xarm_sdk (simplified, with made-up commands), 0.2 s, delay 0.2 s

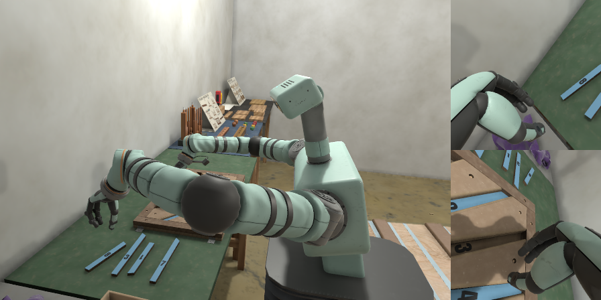R 608 -232 66, 10 -7 -99, 49 87 -1, 25, tips 12 21 104, 17 59 106, 3 58 105. L 612 249 196, 0 1 -100, -98 18 0, 26, tips 13 -20 104, 18 -58 105, 3 -59 105. Base. Camera 184 867 638, 19 -93 -32, -98 -21 4
right.set_servo_cartesian([608.1, -232.0, 65.6, -179.5, 7.0, 151.0])
right.set_gripper_position(262)
right.move_thumb(12.2, 21.0, 104.1)
right.move_index(17.3, 58.8, 105.6)
right.move_middle(3.0, 58.0, 104.7)
left.set_servo_cartesian([611.7, 249.0, 195.6, -180.0, 0.4, -100.1])
left.set_gripper_position(278)
left.move_thumb(12.5, -19.7, 104.4)
left.move_index(17.6, -58.4, 105.5)
left.move_middle(3.3, -58.8, 104.9)
base.move(0.0, 0.0, 0.0)

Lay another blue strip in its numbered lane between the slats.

right.set_servo_cartesian([613.5, -145.9, 66.0, -179.8, 5.0, 135.0])
right.set_gripper_position(272)
right.move_thumb(12.2, 20.0, 105.1)
right.move_index(17.3, 59.4, 105.4)
right.move_middle(3.0, 59.1, 105.7)
left.set_servo_cartesian([611.7, 249.0, 195.6, -180.0, 0.3, -100.1])
left.set_gripper_position(277)
left.move_thumb(12.2, -19.2, 104.4)
left.move_index(17.6, -58.2, 105.4)
left.move_middle(3.3, -58.4, 104.8)
base.move(0.0, 0.1, 0.0)
